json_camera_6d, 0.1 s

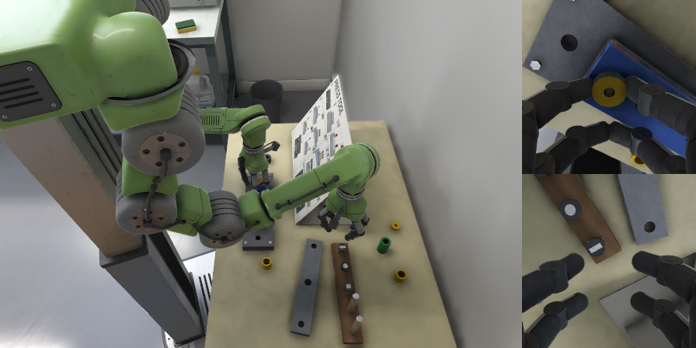R 209 138 885, 6 64 77, -86 -36 36, 36, tips 18 -26 146, 18 26 146, -18 26 146, -18 -26 147. L -23 29 1083, -1 67 75, 53 64 -56, 18, tips 21 17 146, 18 -17 146, -18 -5 141, -18 6 142. Base. Camera 927, -5 -64 -77
{"right": {"position": [0.209, 0.138, 0.885], "rotation": [-0.511, 0.679, -0.527, -0.858, -0.363, 0.364], "gripper": 0.036, "thumb": [0.018, -0.026, 0.146], "index": [0.018, 0.026, 0.146], "middle": [-0.018, 0.026, 0.146], "ring": [-0.018, -0.026, 0.147]}, "left": {"position": [-0.023, 0.029, 1.083], "rotation": [0.850, -0.388, 0.357, 0.527, 0.636, -0.563], "gripper": 0.018, "thumb": [0.021, 0.017, 0.146], "index": [0.018, -0.017, 0.146], "middle": [-0.018, -0.005, 0.141], "ring": [-0.018, 0.006, 0.142]}, "base": [0.000, 0.000, 0.000]}

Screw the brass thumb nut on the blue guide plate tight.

{"right": {"position": [0.250, 0.144, 0.895], "rotation": [-0.658, 0.613, -0.438, -0.749, -0.469, 0.469], "gripper": 0.037, "thumb": [0.018, -0.027, 0.146], "index": [0.018, 0.026, 0.146], "middle": [-0.018, 0.026, 0.146], "ring": [-0.018, -0.027, 0.147]}, "left": {"position": [-0.023, 0.029, 1.083], "rotation": [0.854, -0.382, 0.353, 0.520, 0.640, -0.566], "gripper": 0.019, "thumb": [0.021, 0.017, 0.146], "index": [0.018, -0.018, 0.146], "middle": [-0.018, -0.006, 0.141], "ring": [-0.018, 0.007, 0.142]}, "base": [0.000, 0.000, 0.000]}
